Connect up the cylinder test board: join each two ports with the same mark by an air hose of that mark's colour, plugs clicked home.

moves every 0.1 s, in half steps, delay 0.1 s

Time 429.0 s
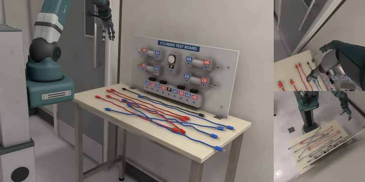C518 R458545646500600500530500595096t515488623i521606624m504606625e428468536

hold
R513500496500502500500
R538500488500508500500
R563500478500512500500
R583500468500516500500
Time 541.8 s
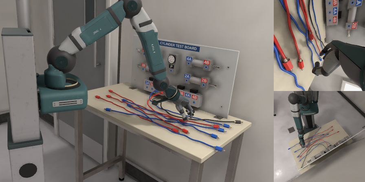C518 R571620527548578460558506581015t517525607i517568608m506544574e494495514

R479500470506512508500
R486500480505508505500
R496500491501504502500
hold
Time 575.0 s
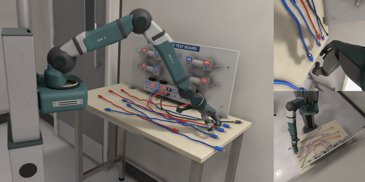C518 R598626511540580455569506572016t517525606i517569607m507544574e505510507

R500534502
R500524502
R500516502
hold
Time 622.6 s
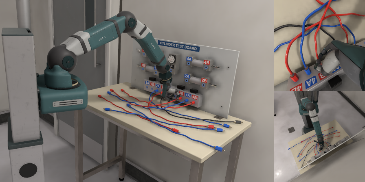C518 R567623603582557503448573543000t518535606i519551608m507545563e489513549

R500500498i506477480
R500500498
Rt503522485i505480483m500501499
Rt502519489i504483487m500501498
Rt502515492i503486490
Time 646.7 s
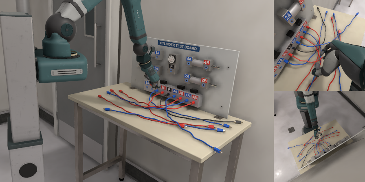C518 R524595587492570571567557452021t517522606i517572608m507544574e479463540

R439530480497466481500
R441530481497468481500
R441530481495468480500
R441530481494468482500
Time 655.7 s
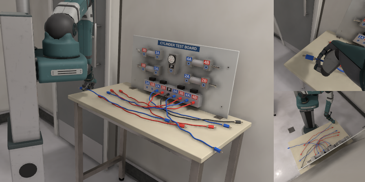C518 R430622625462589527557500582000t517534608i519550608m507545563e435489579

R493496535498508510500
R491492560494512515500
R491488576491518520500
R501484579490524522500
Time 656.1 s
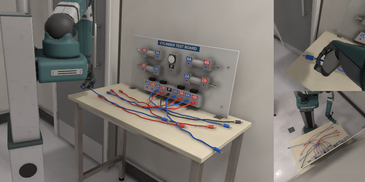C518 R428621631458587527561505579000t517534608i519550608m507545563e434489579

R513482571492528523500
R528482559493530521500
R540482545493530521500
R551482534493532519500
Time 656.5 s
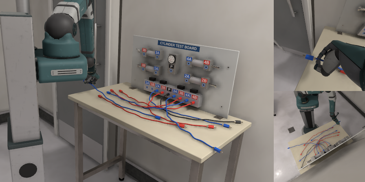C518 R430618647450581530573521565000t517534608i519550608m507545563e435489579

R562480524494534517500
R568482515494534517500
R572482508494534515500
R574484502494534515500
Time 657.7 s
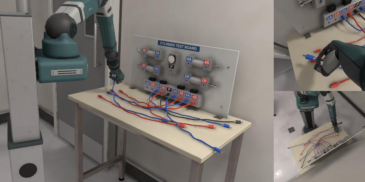C518 R471612650456568558583555498000t517534607i519550608m507545563e455487574

R566520467497534514500
R567522465497536514500
R567522465497536514500
R569522470497536514500
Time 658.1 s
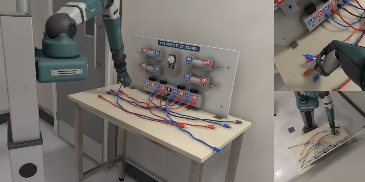C518 R485616644466566567574563476000t517534607i519550608m507545563e462489572

R572522475497536512500
R576520484497534512500
R579516499498530510500
R571512514499522506500
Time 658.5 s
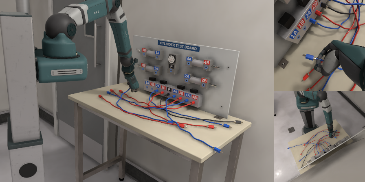C518 R500621640478565573559568457000t517534607i519550608m507545563e469494571

R556506524500512502500
R536502521500506500500
R516500510500502500500
hold
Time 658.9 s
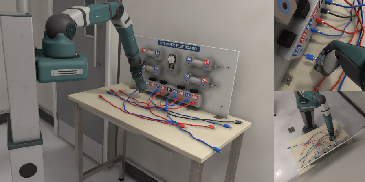C518 R511623644484565575552570451000t517534607i519550608m507545563e474501570

hold
hold
hold
R504504499499510506500
R506508500498520510500
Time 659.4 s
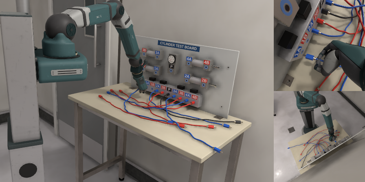C518 R512623644484565575552570451000t517534607i519550608m507545563e474501570

R506508501498516508500
R505504503
R505502505
R505500505
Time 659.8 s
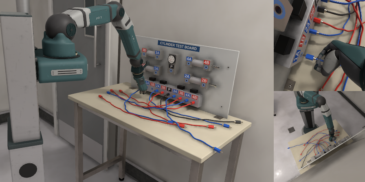C518 R514624645488565575543571445000t517534607i519550608m507545563e474503571

R505502505
R505502505
R507500506
R507498506
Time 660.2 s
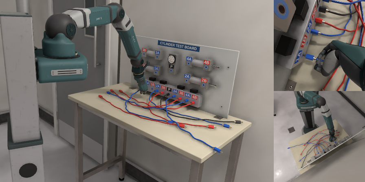C518 R515624646488565575544571445000t517534607i519550608m507545563e474505571

hold
hold
R506496510
R507494514
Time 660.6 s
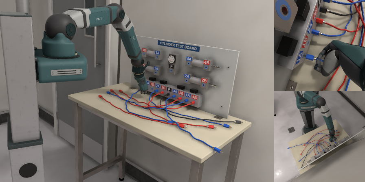C518 R515624646488565575544571445000t517534607i519550608m507545563e474505571

R510494517500500500500
R512496517
R515500516
R516498518
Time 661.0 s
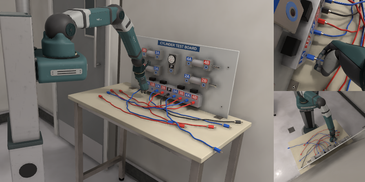C518 R516624648488565575543571445000t517534607i519550608m507545563e475507571

R517496521t504523483
R520494526
R522494528
R525492531
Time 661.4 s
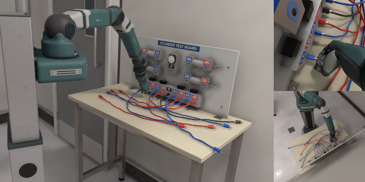C518 R517624648488566574543571444000t517535607i519551607m507545563e475508571

hold
R517494521
R506496510
R495494497
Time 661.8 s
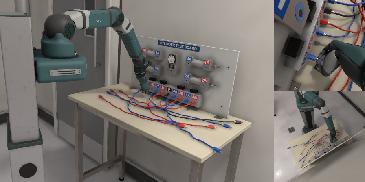C518 R517624649488565575544571445000t516535607i519551608m507545563e475510571

R493496496
R495496497
R496498499
R498498500
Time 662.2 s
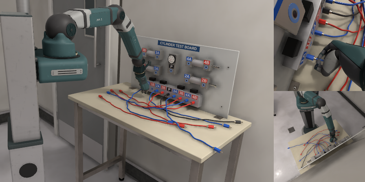C518 R517624648488565575544571445000t516535607i519550608m507545563e475506571

hold
Rt504520486i505479483m500500499
Rt504518489i505481485
Rt503512492i503489491m500500501
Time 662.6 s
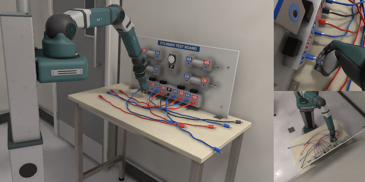C518 R516624648488565575543571445000t516535607i519550608m507545563e475506571

Rt501498497i499507498m500497504
Rt501489499i498520500m500499507
Ri497522500m499499510
Rt500489502m499501507
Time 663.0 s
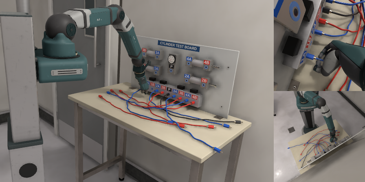C518 R516624648488565575544571445008t517529605i518562607m507543568e474506571

Rt499495501i499506500m500500505
Rm500500502
R499498496i500499500
R499484481500502500500
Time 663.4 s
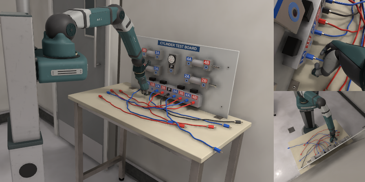C518 R516624648488565575544571445021t516522607i517573607m506543574e474506571

R495468464i500499500
R478456447500500498500
R457454440500494498500
R445466449502482492500
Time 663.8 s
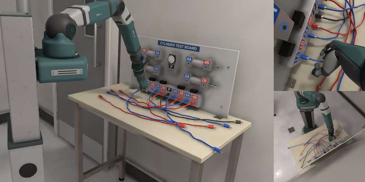C518 R513617640489565575544571445021t516522607i517572607m506543574e474496569

R441480463503472486500
R445492474506466483500
R449496481506466483500
R453500484504466483500
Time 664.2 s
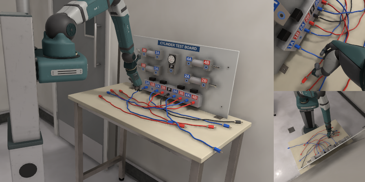C518 R501613632480564574561568459021t516522607i517572607m506543574e470485566

R454500486504466483500
R454500486505468481500
R454500486505468481500
R454500486505468481500
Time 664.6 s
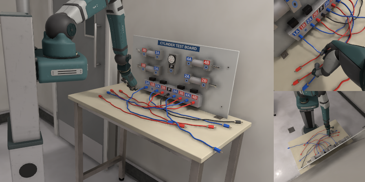C518 R492613628471565571577559477021t516522607i517572607m506543574e467482566

R453500488505468481500
R453500488505468479500
R454500486505468479500
R454500486505470479500
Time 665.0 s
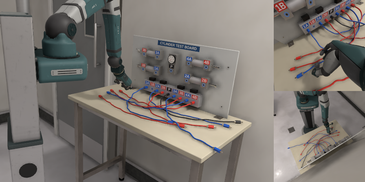C518 R482613625465567565588547499021t516522607i517572607m506543574e464481567

R456500487505470479500
R453500488503470478500
R453500488503470478500
R453498488506470477500
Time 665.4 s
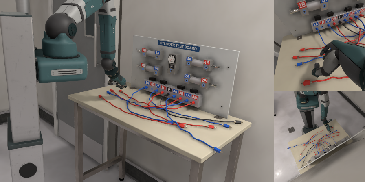C518 R473613622462571559593532520021t516522607i517572607m506543574e461481569

R453498488506470477500
R454500486506472477500
R454504486506472477500
R455510489506472477500
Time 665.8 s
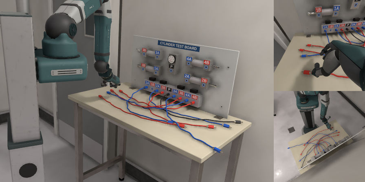C518 R464613619463575554590515541021t516522607i517572607m506543574e457483571

R457518489503474478500
R467530492504482484500
R479538495502488490500
R490528498
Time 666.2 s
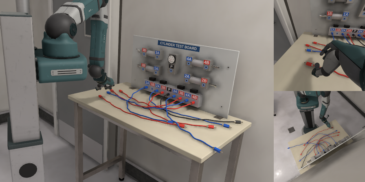C518 R456618616465579551583501555021t516522607i517572607m506543574e454489575

R496512499
hold
hold
R501514511498498500500t501505499i501495500
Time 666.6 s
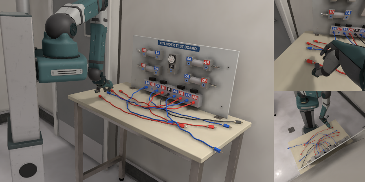C518 R456621616465579550583500557021t516522607i517572607m506543574e453493577

R501530519497496497500
R503540521497496497500
R503540521497496497500i500495500
R500538515t500501500
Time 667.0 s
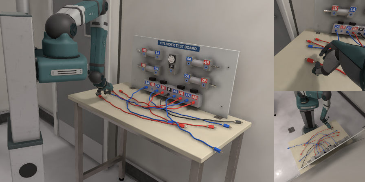C518 R456627620466581548581500558014t517526606i518567607m506543574e453497578

R500534508t500501500
R501526504t500503500
R502518500t500501500i500499500
Rt501505499i501494498m500500498
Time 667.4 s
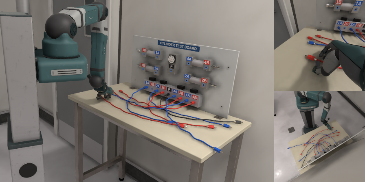C518 R456634622465581547581500559010t517528606i518564608m506543574e453504580

Rt500501500i500498500m500501500
Rt501505498i501495498m500500498
R500500500t500500501i499503501m500500501
Rt500503501i500496501m500500501
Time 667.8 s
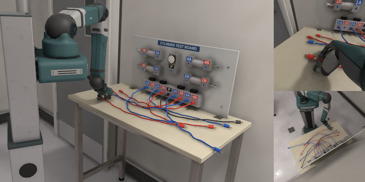C518 R456634622465581547581500559004t518532605i518560607m506543573e453505580

Rt500503501
hold
Rt500504500i501495500
Ri501495500
